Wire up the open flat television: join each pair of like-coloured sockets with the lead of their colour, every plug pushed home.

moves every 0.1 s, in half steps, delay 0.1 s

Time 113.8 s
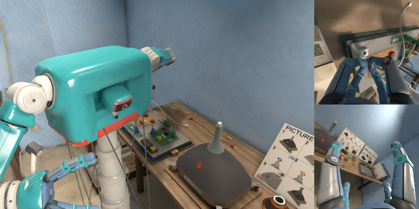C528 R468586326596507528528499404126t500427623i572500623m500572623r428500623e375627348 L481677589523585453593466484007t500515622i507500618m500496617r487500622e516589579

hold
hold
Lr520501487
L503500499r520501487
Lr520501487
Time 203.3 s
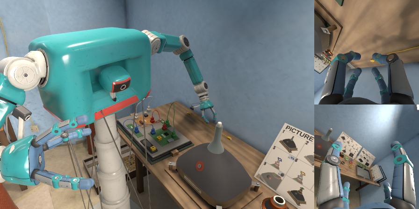C528 R468566326596507528528499404126t500427623i572500623m500572623r428500623e370603346 L585675528530579447443560557039t500526623i526500623m500474623r474500623e533572570

L540510486466454511500e476560495
L542510486464454510500
L544508487464454510500
L544506490464456510500
L545506493464458510500
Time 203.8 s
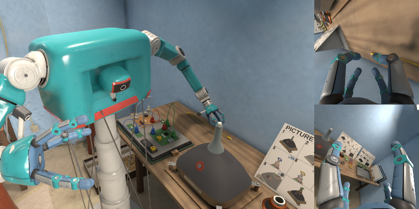C528 R468565326596507528528499404126t500427623i572500623m500572623r428500623e370603346 L598678524548563440423564505039t500526623i526500623m500474623r474500623e528587567

L539506496470464508500
L529502498480474506500
L515498501490488502500
hold
L500498500500500500500
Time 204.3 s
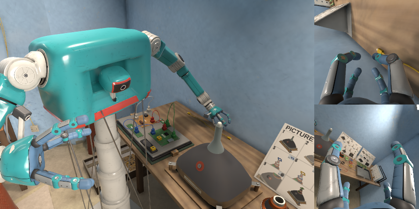C528 R468566326596507528528499404126t500427623i572500623m500572623r428500623e370603346 L604679524558556440422559479039t500526623i526500623m500474623r474500623e527594563

hold
hold
R500508500e499510502 L499508502e501508498
R500524500e499526502 L497524501e505522498
R500536500e499538502 L498536499e507532499
R499536502e500540500 L500534500e506534501
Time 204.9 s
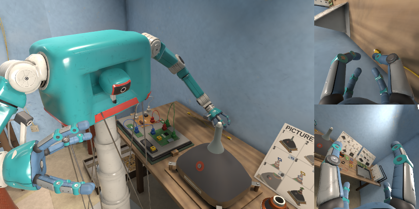C528 R468571325596507528528499404126t500427623i572500623m500572623r428500623e370608346 L604684524558556440422559479039t500526623i526500623m500474623r474500623e529598562

R499524502e501530498 L500526500e504526502
Le504510500
hold
R498498499
hold
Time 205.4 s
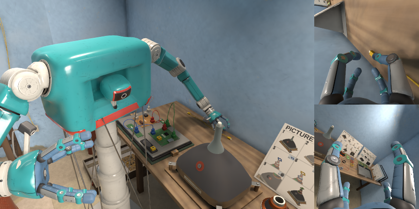C528 R468574326596507528528499404126t500427623i572500623m500572623r428500623e370611346 L604687523558556440422559479039t500526623i526500623m500474623r474500623e529601562

hold
L512506493
L523514484
L530520474500502500500
L529524472
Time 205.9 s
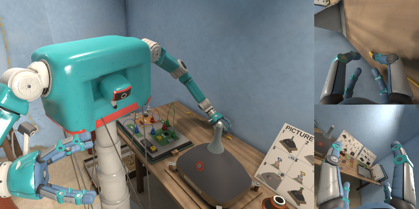C528 R468574325596507528528499404126t500427623i572500623m500572623r428500623e370611346 L609691520557556440422559480039t500526623i526500623m500474623r474500623e533604557

L522524477
R499498502 L513520486
L505512494500500500500
hold
Lr498500501
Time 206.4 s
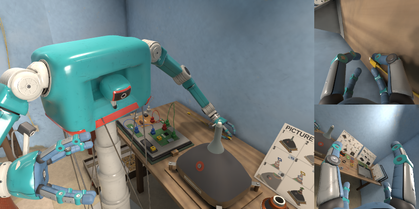C528 R467574326596507528528499404126t500427623i572500623m500572623r428500623e370611346 L612695517557556440422559480038t500525623i526500623m500474623r476500622e536609550

hold
Lt500496500i496500500m500503500r502500501
L497504501t500488500i488500500m500511500r510500500
L497506501r511500500
L497506501t500490500i488500500m500512500r510500500
L498504499t500494496i492500496m500508496r508500496
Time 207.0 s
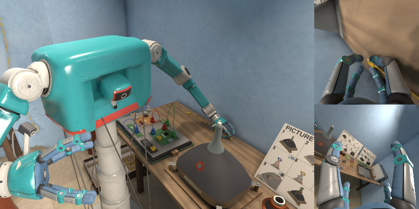C528 R468574326596507528528499404126t500427623i572500623m500572623r428500623e370611346 L612696517557556440422559480020t500517624i516500623m500484623r483500624e536609549

L498506499t500481486i476500482m500524483r526500481
L498508499t500470475i466500466m500533467r538500463
Lt500468473i470500468m500530469r539500461
Lt500469475i474500475m500527474r538500462
Li475500476m500526476
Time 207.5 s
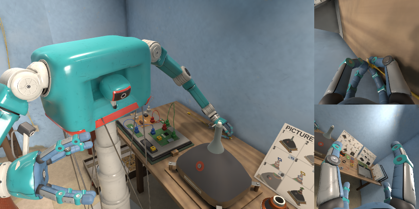C528 R467574326596507528528499404126t500427623i572500623m500572623r428500623e370611346 L612696518557556440422559480007t500515622i504500615m500495615r485500622e536610548

hold
hold
L496484498498500499500
L494460493502502496500
L495436478513512486500t500472479i477500479m500524479r537500465
L490424460526522477500t500477485i483500486m500518486r532500474
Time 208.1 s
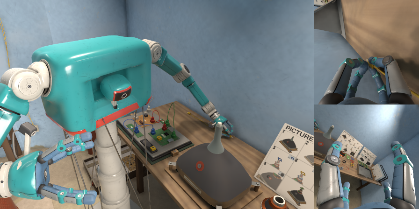C528 R468574326596507528528499404126t500427623i572500623m500572623r428500623e370611346 L612689515558556441424564486007t500515621i504500615m500495616r485500622e534604556

L493424448532526473500t500483490i489500493m500512492r526500482
L500428443534528470500t500487493i494500497m500507496r520500487
L501432441534526470500m500507496
L499434440532526469500r521500487
L499434442531526466500
